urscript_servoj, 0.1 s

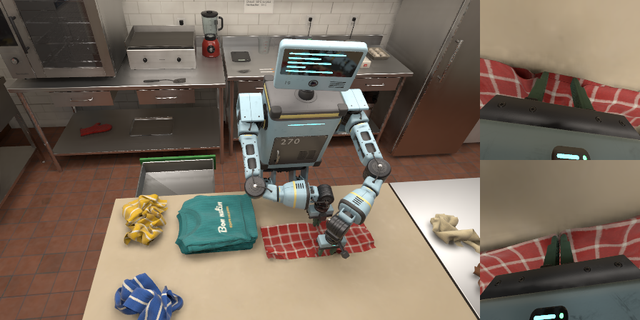R joints 69 5 -82 90 54 -93 80, 374 53 834, 2 1 -100, -2 100 1, 5. L joints 89 8 -100 60 -95 74 55, 532 48 837, -5 0 -100, 1 -100 0, 44. Torso joints 490. Base. Camera 1179 -444 2004, -74 10 -67, 11 99 3
servoj([1.1996, 0.0802, -1.4371, 1.5654, 0.9387, -1.6202, 1.3999]) # right
rq_move(244) # right
servoj([1.5577, 0.1341, -1.7406, 1.0418, -1.6589, 1.2983, 0.9530]) # left
rq_move(153) # left
set_torso([0.490])
set_base([0.000, 0.000, 0.0000])

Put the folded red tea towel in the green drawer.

servoj([1.1965, 0.0807, -1.4402, 1.5575, 0.9359, -1.6143, 1.3962]) # right
rq_move(240) # right
servoj([1.5498, 0.1326, -1.7419, 1.0358, -1.6635, 1.2854, 0.9498]) # left
